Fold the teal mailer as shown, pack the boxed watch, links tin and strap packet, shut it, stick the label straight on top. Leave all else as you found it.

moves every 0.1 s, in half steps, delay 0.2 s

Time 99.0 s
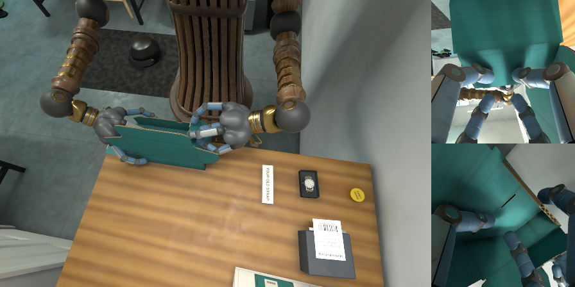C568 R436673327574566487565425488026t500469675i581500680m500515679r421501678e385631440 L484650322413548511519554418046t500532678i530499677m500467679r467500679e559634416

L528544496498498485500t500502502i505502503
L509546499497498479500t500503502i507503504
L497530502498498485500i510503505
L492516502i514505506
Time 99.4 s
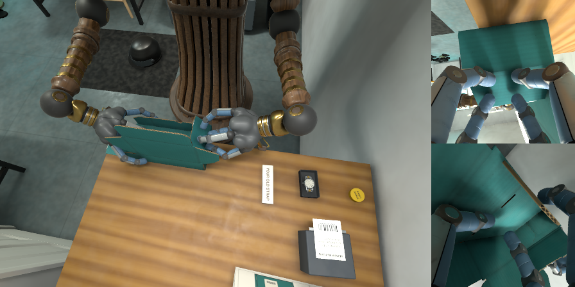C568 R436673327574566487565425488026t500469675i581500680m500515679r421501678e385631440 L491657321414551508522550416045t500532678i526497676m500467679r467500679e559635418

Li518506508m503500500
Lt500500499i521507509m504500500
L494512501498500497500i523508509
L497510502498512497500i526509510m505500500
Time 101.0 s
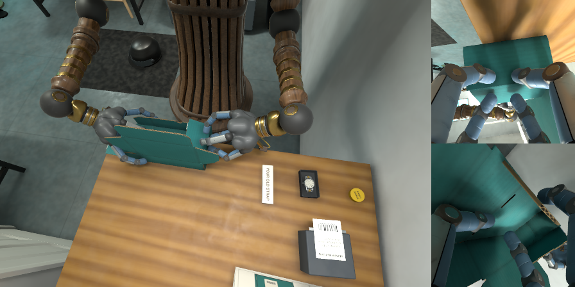C568 R436673327574566487565425488026t500469675i581500680m500515679r421501678e385630439 L492662321418556507525548416041t500532678i531500678m499472676r468500678e559635418

L492504502500498496500t500504501i508499502m502488503r495500501
L486500504496496481500t500510500i514499501m503483501r490500500
L482498506494494469500t500515500i521499500m504476500r485500500
L481496507493494465500t500513500i519499499m504477499r486500500
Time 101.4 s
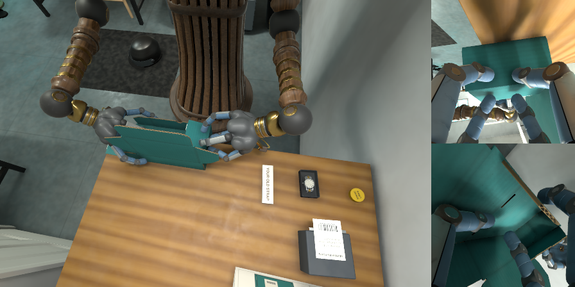C568 R436673327574567487565425488026t500469675i581500680m500515679r421501678e385631440 L491662320418557507526547416049t500534679i534501679m497465680r467500679e559635418

L480496505492494463500t500508500i508500499m504482499
L483494503492494463500i500500499m503489499
L483496503492494463500i496500500m502496499
L486502504492494463500m501500500e508494477
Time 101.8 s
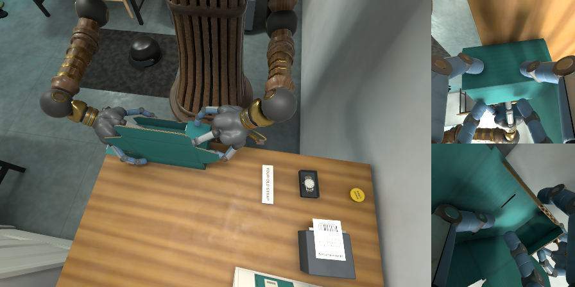C568 R436673327574566487565425488026t500469675i581500680m500515679r421501678e385630440 L488662321434575502539536415088t500549679i554500679m500441679r451500679e556635418

L488508503493494465500m501504500
L489512502492494466500t500497499i496500499m499500500r505500499
L489514502491496464500t500491497i488500496m498512498r513500496
L489516502492496463500t500486496i481500494m498520496r521500493
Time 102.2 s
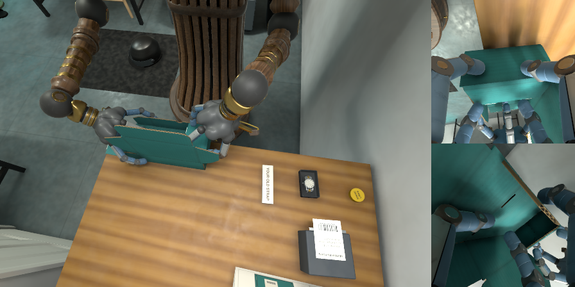C568 R436673327574566487565425488026t500469675i581500680m500515679r421501678e385631439 L486663321457590496550520416092t500550679i551500679m502438678r450500679e558634413

L489514502494494469500
L491508501495496484500t500491498i490500498m501511498r508500498
Lt500495499i495499500m502499501r499500502
L495502503500502500500t500498501i499499501m503493503r494500504
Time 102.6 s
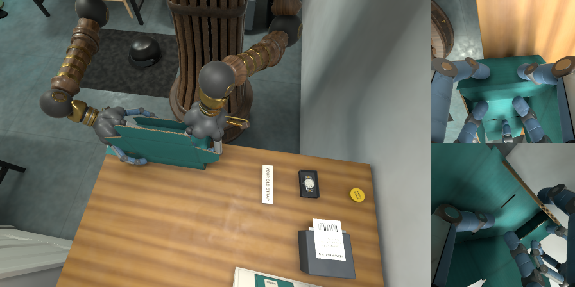C568 R436673327574566488565425488026t500469675i581500680m500515679r421501678e385631439 L485666321482598490556502417071t500542677i541501676m499452676r468500673e557632406

Lt500499501i501499502m503491503r492500504
Lt500500501i502500501r493500502
L495506503t500496499i497499499m503498500r499500500
L496510505500500500500t500488495i484499494m503511497r513500494
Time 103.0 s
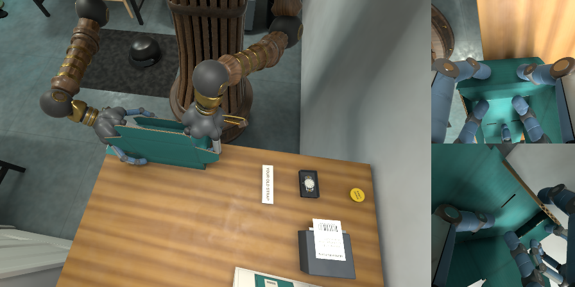C568 R436673327574567488565425488026t500469675i581500680m500515679r421501678e385631439 L485666321484598489557500418072t500542678i541501677m499451677r465500676e557631405

L499516505499500498500t500479490i472499487m503524491r526500487
L500518504t500477490i471499486m503528490r527500487
L498516504499502498500t500478491i474497488r521501491
L494514506499502498500i479496491m500508499r513504496
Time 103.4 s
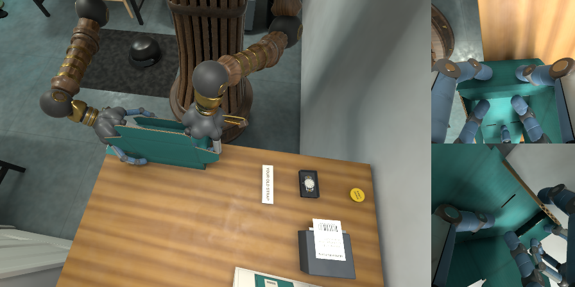C568 R436673327574567488566425488026t500469675i581500680m500515679r421501678e385631439 L486667321486598489557499418051t500534675i531503674m501464673r476499671e557632406

L492514507499502498500t500486495i484495494m498508498
L491516508t500487496i486495495m498508498r508504498
L491518508502500499500t500488496i484496493m498509497r511501495
L491516508502500499500t500488496i484496493r512501495
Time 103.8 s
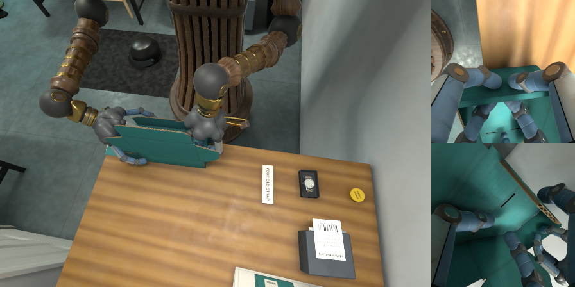C568 R436673327573567488566426488027t500469676i582499680m500515679r421501678e384630439 L487669320488598487557497418026t500523671i520504670m502478669r487499668e557632407

L491514508502502499500i485496493m500504499r512501494
L492514507502502499500t500489495
L492516507r512503493
L492516507502500499500
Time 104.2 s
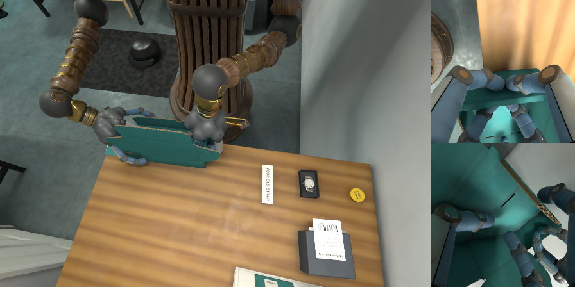C568 R436673327573567488566426488026t500469676i582499680m500515679r421501678e384630439 L488670320490599487558495418015t500519672i515505670m499484667r488497669e557632407

L494516506
L497518506502502499500
L497518506502502499500
L499516505
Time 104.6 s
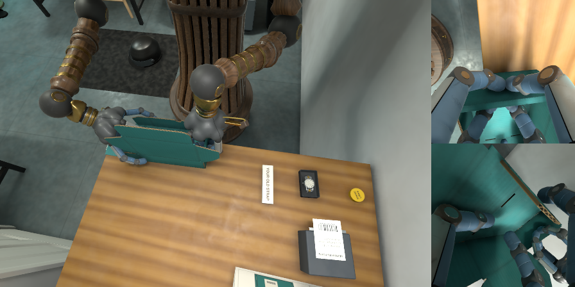C568 R435673327574567488566425489026t500469676i582499680m500515679r421501678e384630439 L488670320492599486558494419014t500518671i513505669m499484667r488496669e557632406

hold
L499516505
hold
hold
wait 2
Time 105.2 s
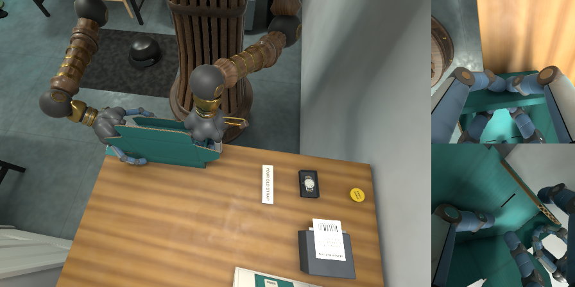C568 R435673327574566488565425489026t500469676i582499680m500515679r421501678e384630439 L489671320493599486558493419014t500517671i512505668m498483668r488495669e557632407

L499514505
hold
L499512505
hold
L500510504
hold
L499508505
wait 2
L499506505
hold
L500512504
L500518504
L500524504m502505497
L500528504
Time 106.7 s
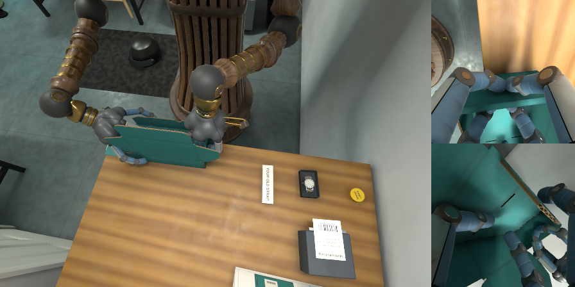C568 R435673327574567488566425489026t500469676i582499680m500515679r421501678e384630439 L489671320493599486558493419014t500516671i512505668m498483668r488495669e557632407

L500530504t500493496
L499528505
L499516503
L499508503
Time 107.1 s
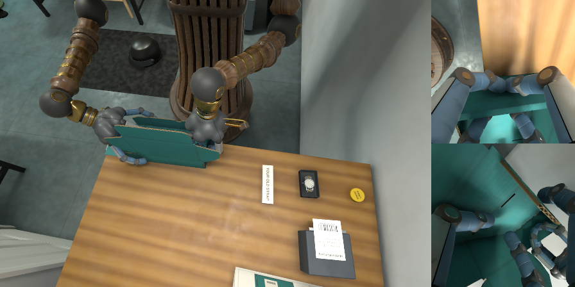C568 R435673327574566488565425489026t500469676i582499680m500515679r421501678e384630439 L489673320493599486558493419013t500516670i511505668m498483668r488495669e556632408

hold
hold
Lt500508507i506500500m500494499r494500500
Lt500507507i507496502m501492502r493504501
Lt500507507i508494503m502489505r493507502
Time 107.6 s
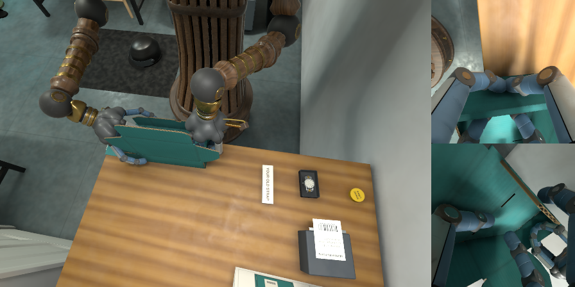C568 R435673327574566488566425489026t500469676i582499680m500515679r421501678e384630439 L489673320493599487558493419014t500516671i511505668m498483668r488495669e556632408

Rt500491505i500503499 Lt500507506i512493506m504487506r489509505
Rt500487506i499505499 Lt500504503i513494506m504487506r487509506
Rt500483507i498506498 Lt500501500i513498506m503487505r487506506
Rt500477508i495505499 Li507503503m500491504r486500505
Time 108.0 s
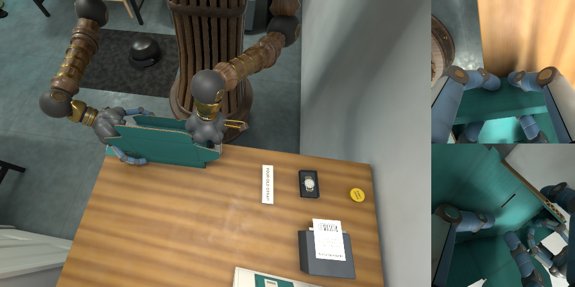C568 R435673327574567488566425488025t500470675i585500680m500515679r421502678e385631439 L489674321492599488557494418035t500526680i522499672m500471672r477500672e556632408

Rt500473508i492504500
Rt500473508i489502501 L501500502
Li496503498r509495497
Li496502498
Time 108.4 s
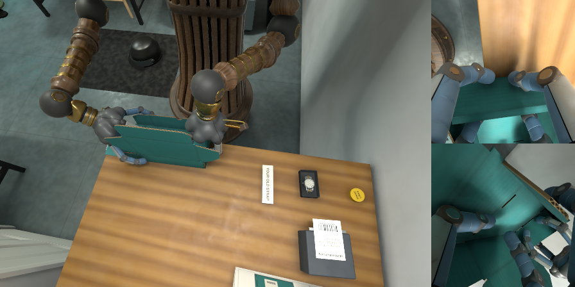C568 R435673327574567487566425489025t500470676i586503678m500515679r421502678e385631440 L489674321492599487557494418044t500525679i531501676m500461676r462502678e556632408

Rt500492504i497499501
Rt500487505i494498502 L501498502r507498497
Rt500482507i491496503 L500478504r509499496
Rt500475508 L497454506500498504500m500501500r510500496
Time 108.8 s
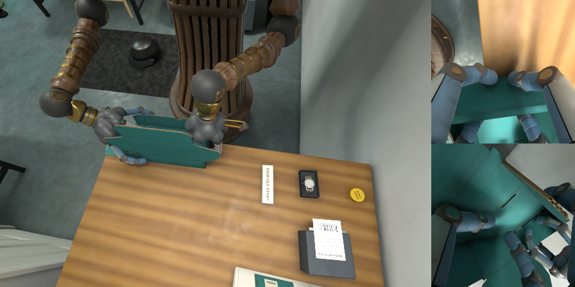C568 R435674327573567487566425489025t500471675i586502679m500515679r421502678e385631440 L488674321492599488557494418045t500525679i528503674m500461676r470497676e556632408

Rt500473508i488496501 L497438506502498511500
Rt500473508i488497500 L497434506502500515500t500498500r504503499
Rt500472508i491500500 L499448505504502523500t500496499r498504501
L500466504505504529500t500494498m500501500r493504503
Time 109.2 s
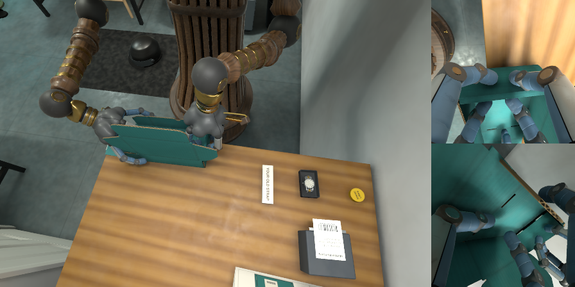C568 R435673327574566487565425488026t500469676i582498681m500515679r421502678e385631440 L488664322487598488558497419046t500527680i527503674m501461677r478496673e557632407

L501476502506504531500t500494497m499502499r494500502
L501478502505504529500t500496497r496498501
L501486502502504520500t500499498i499500501r499498501
Lt500503501i497499502m500501500r502500502
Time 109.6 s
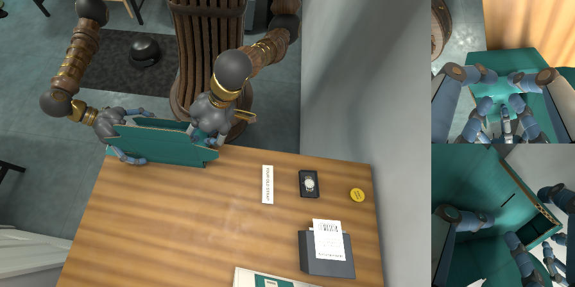C568 R436673327574567487566425488026t500469676i581498680m500515679r421501678e385631440 L487656322467594492555513418039t500521678i527503674m500463676r473499675e557633410

L500500500501500502500t500504502i495498501r504501501
Li494497500r503501501
Lt500502501i494497500r501501501
Li501499502r499501502
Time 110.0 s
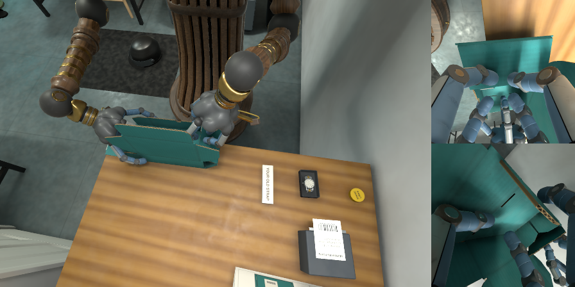C568 R436673327573567487566425488026t500469676i581499680m500515679r421501678e385631440 L487655323461592493553517417040t500523678i524501676m500464676r475498676e557633412

hold
Li505501502
L503500501i507502503
Li508503503
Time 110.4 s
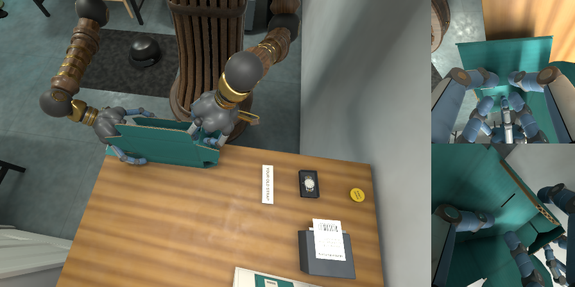C568 R436673327573567487566426488026t500469676i581499680m500515679r421501678e385631440 L487655323461592493553517417041t500525679i523500677m500464676r474499678e557633412

Li508503503
Li504501502
Li499499500
L498500501501500506500t500496500i492497499m500499503r503501501
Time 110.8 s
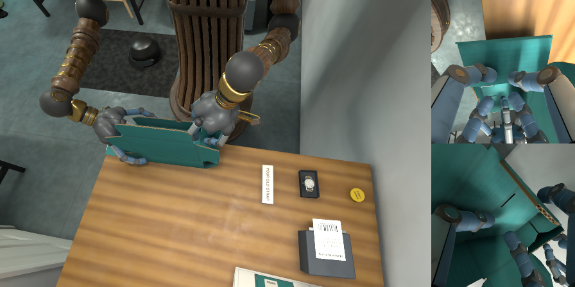C568 R436673327573567487566426488026t500469676i581499680m500515679r421501678e385631440 L487655323461592493554517417041t500525679i530503680m500464676r474499678e557633412

L498500501502502520500t500490500i487497499m500504503r509501501
L499500503505504532500t500490500i486498499m500507502r511500500
L499502503507506535500t500495500i493500499m500511501r506500500
L498502501507506535500t500497500i494500499m500512500r506500499
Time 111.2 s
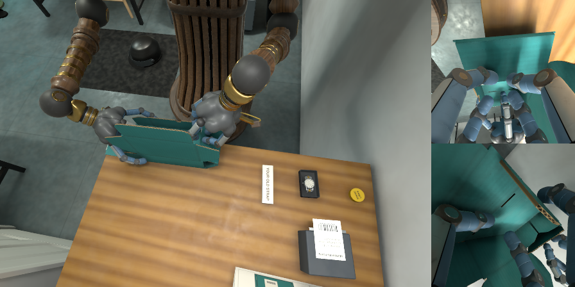C568 R436673327573567487566426488026t500469676i581499680m500515679r421501678e385631440 L486655323452588495551523417035t500519679i522500680m500464679r478500679e557634414

L498502501504504535500m500512500
L498500501504504535500i497500500m500513500r503500500
L497500502507504535500t500497499i496500498m500503498r504500498
L497504502506504534500t500493496i489500494m500508494r511500494
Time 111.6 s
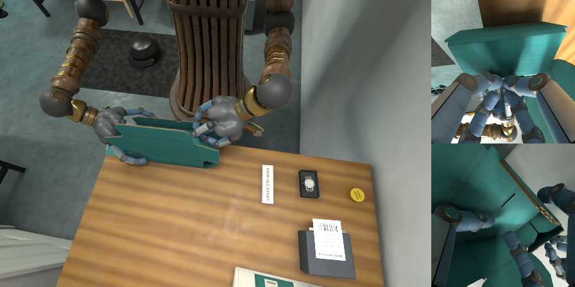C568 R436673327573567487566426488026t500469676i581499680m500515679r422501678e385631440 L485654323430572501539538416017t500514679i515500679m500478679r485500679e555636419

L495512503505504532500t500501500i500500501m500504499r500500501
L492520502503504526500t500502501i502500502m500504502r498500502
L494528501i503501502
L495530503
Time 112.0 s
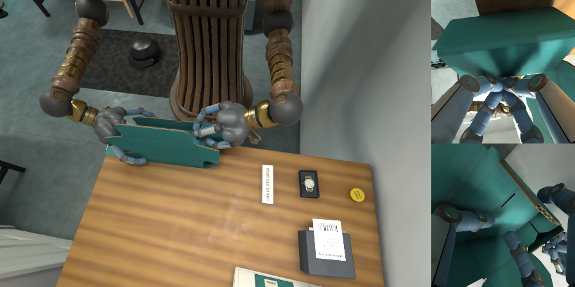C568 R436673327573567487566426488026t500469676i581499680m500515679r422501678e385631440 L483655324415552506525550417009t500513678i512499678m500484677r488499678e554637421

L495530503500500500500
L497530502i508504504
L495528503i511506505r500501500
Lt500505503i514506506
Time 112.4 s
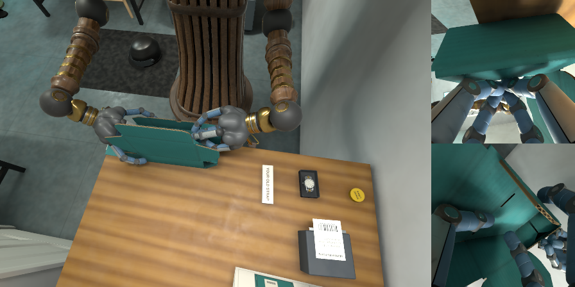C568 R436673327573567487566425488027t500469676i581498680m500515679r421501678e385631440 L483659323413549506523551417008t500510677i505495675m497483681r487499679e553637422

Lt500506503i516507507
Lt500507504i518508508m503504498
L496524505t500508504i520509509
Lt500509504i522510509m502504498
L499516505t500515505i528511509m502500498r495501500
L506496503501498497500t500523505i537512509m502494498r490501500
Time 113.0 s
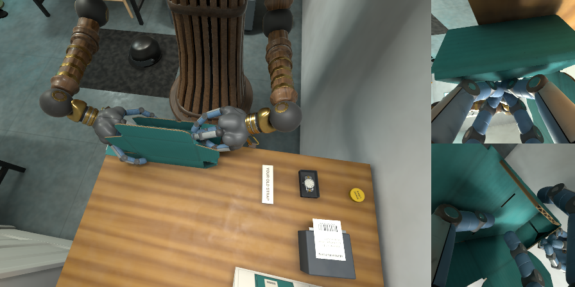C568 R436673327573567487566425488026t500469676i581499680m500515679r421501678e385631439 L483659323413549506523551417008t500509677i505494674m497482681r486499679e553637421

L516480500499498491500t500530505i547513508m502488499r485501500e508498502
L532474495495496480500t500534502i554512506m501483500r482500500e514496496
L545476494496494472500t500532498i553508502m501482500r481500500e516496495
L556480497496496472500t500517497i546504499m501481500r480500500
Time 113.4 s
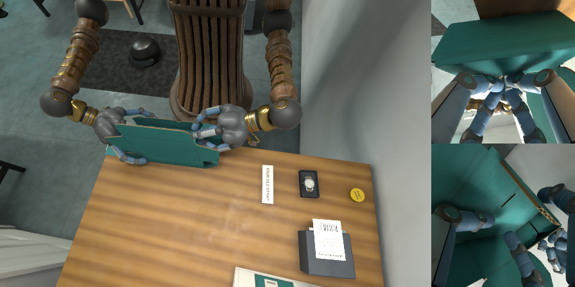C568 R436673327574566487565425488026t500469675i581499680m500515679r421502678e385631440 L484656324415552506525550417029t500526680i517501676m499478679r479500679e554637421

L568494493496498481500t500505498i533503496m501483499r482500500
L577518490499500498500t500496500i513497498m500488500
L568544490502502508500i487492502
L544560496503502512500i477491503
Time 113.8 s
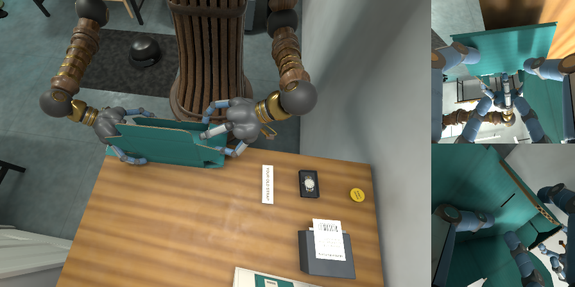C568 R436673327573567487566425488026t500469676i581498680m500515679r422502678e385631440 L496653322426567501536542416079t500555678i570509677m500456679r456500679e558636420

L518554499501500509500i478494502m500499500
L503528501500500504500
hold
hold
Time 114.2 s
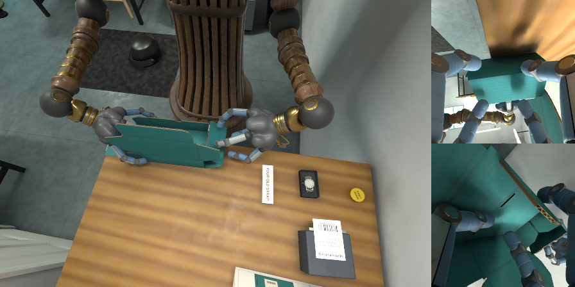C568 R436673327573567487566426488027t500469676i581498680m500515679r422502678e385631440 L506664320421561503531545417081t500551679i556501679m500450679r450500679e559636421

L478508506501500502500
L457516509501500506500
L450504510501500506500
L454488508500500504500
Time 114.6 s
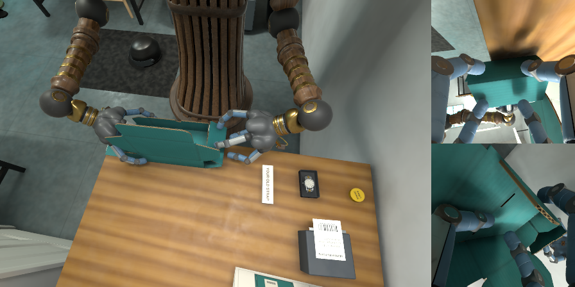C568 R436673327573567487566426488027t500469676i581498680m500515679r422502678e385631440 L505665321420560503531546417081t500550679i551500678m500450679r450500679e558636422

L457476509
L459472510498500497500
L463478508498498485500
L466486506497496474500t500499500
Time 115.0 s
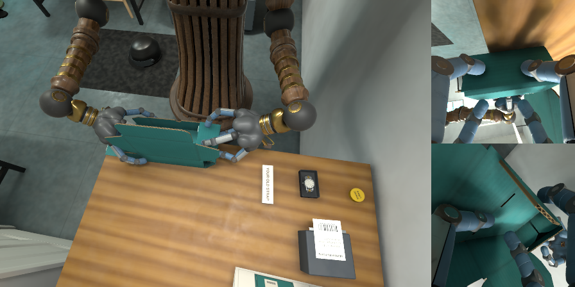C568 R436673327573567487566425488026t500469676i581498680m500515679r422502678e385631440 L494663322418557504529548417081t500551679i551500678m500450679r450500679e554637423

L474494503495496468500e501498495
L481502504494496466500i498499500e504498491
L488506503494494466500
L488506503494494466500i497499500
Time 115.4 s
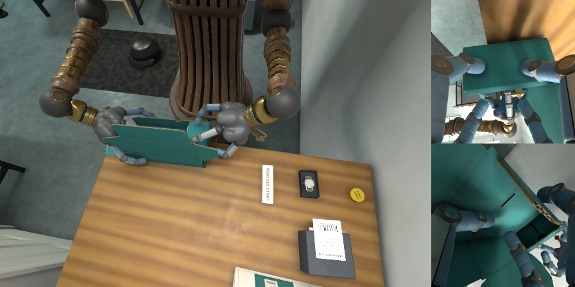C568 R436673327574566487565425488027t500469676i581498680m500515679r421501678e385631440 L488661323429570501539540417081t500550679i552501679m500450679r450500679e553637423

L487506501495496464500
L487508501495496464500
L488510503493496465500i498499500
L489512502493494465500
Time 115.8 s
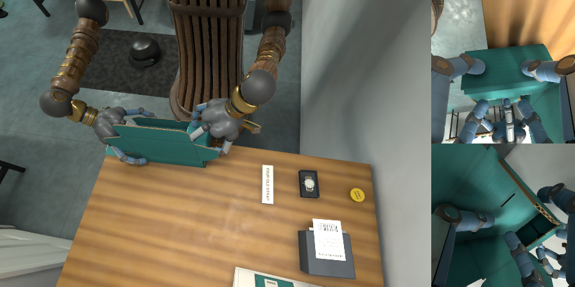C568 R436673327574566487565425488027t500469676i581498680m500515679r421501678e385631440 L486662323450587495550525417081t500550679i551500679m500450679r450500679e553636419

L489512502493494465500
L489512502495496468500m501500500
L494508501497498479500
Lt500499500
